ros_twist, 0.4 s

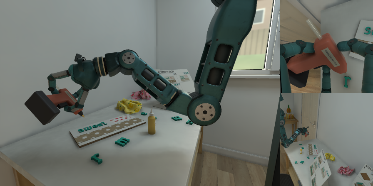R 534 208 190, 66 29 -69, -39 -66 -65, 47, tips 0 -30 140, 28 16 143, -29 17 147. Base. Camera 110 451 287, 49 -85 -19, -87 -49 -3

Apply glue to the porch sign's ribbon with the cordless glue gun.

twist: {linear: {x: 0.042, y: -0.025, z: -0.071}, angular: {x: -0.32, y: 0.68, z: 0.06}}
gripper: {position: 0.032}
thumb: {thumb_x: 0.000, thumb_y: 0.000, thumb_z: 0.000}
index: {index_x: 0.000, index_y: 0.000, index_z: 0.000}
middle: {middle_x: 0.000, middle_y: 0.000, middle_z: 0.000}
cmd_vel: {linear: {x: 0.000, y: 0.000}, angular: {z: 0.000}}
